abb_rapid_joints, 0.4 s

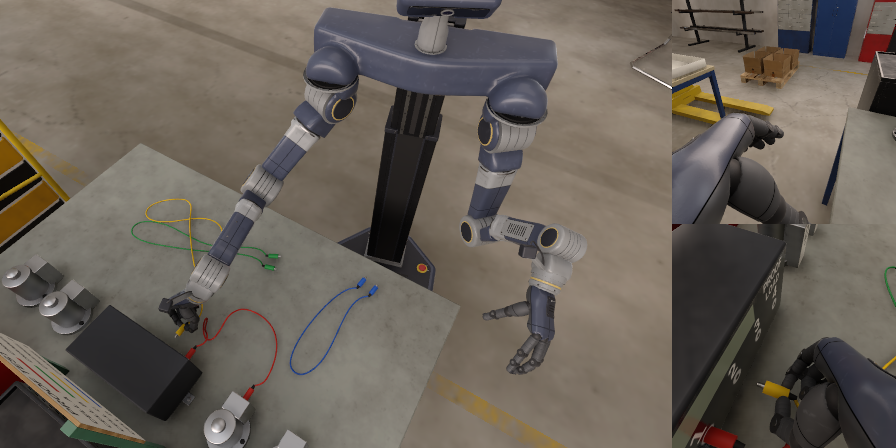R joints 40 49 -47 57 5 -80 116, 619 -450 858, 47 11 -87, -26 -93 -26, 1, tips 17 35 106, 18 57 108, 6 45 63, -10 43 56, -22 42 51. L joints 25 21 4 115 32 -86 19, 511 276 1037, 37 -52 -77, -89 -43 -14, 96, tips 15 12 123, 21 -106 124, 4 -106 125, -13 -107 122, -28 -104 102. Torso joints 611. Base. Camera 854 5 1838, -55 -14 -82, -26 96 1
T_ROB_R: MoveAbsJ [39.9,49.0,-46.6,57.0,5.4,-79.9,116.3], vmax, fine, tool0;
T_ROB_R: g_MoveTo 0.7;
T_ROB_R: Set_thumb [17.2,35.1,105.8];
T_ROB_R: Set_index [18.4,57.1,107.8];
T_ROB_R: Set_middle [6.3,44.5,63.0];
T_ROB_R: Set_ring [-10.4,43.1,55.5];
T_ROB_R: Set_little [-22.0,41.8,50.5];
T_ROB_L: MoveAbsJ [25.4,20.7,4.2,115.2,32.1,-86.4,19.4], vmax, fine, tool0;
T_ROB_L: g_MoveTo 96.0;
T_ROB_L: Set_thumb [15.0,12.0,123.1];
T_ROB_L: Set_index [21.1,-105.6,124.2];
T_ROB_L: Set_middle [4.0,-106.2,125.3];
T_ROB_L: Set_ring [-12.6,-106.9,121.5];
T_ROB_L: Set_little [-28.1,-104.4,102.2];
Set_torso [610.9];
Set_base [0.0,0.0,0.0];

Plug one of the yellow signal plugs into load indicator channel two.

T_ROB_R: MoveAbsJ [36.1,52.7,-45.3,48.5,6.2,-75.9,116.6], vmax, fine, tool0;
T_ROB_R: g_MoveTo 0.0;
T_ROB_R: Set_thumb [19.5,52.2,95.5];
T_ROB_R: Set_index [22.3,39.3,96.5];
T_ROB_R: Set_middle [6.3,44.5,62.9];
T_ROB_R: Set_ring [-10.1,42.5,55.7];
T_ROB_R: Set_little [-21.6,41.8,50.4];
Set_base [0.0,0.1,0.0];
